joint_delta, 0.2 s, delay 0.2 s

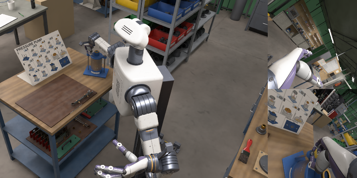R joints -29 35 69 86 24 -70 19, 136 -803 173, -9 -2 -100, 26 -97 0, 7, tips 15 31 105, 18 62 108, 6 45 63, -10 43 56, -22 42 51. L joints -9 29 88 133 98 -75 77, 290 477 592, 74 -65 16, -66 -75 2, 96, tips 15 12 123, 21 -106 124, 4 -106 125, -13 -107 122, -28 -104 102. Torso joints 902. Base. Camera 437 985 1324, -29 -72 -63, -95 29 11

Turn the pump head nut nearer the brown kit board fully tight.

R494503502497521509474506t501496501i499504500m500499503r500499501l500499501 B500500500
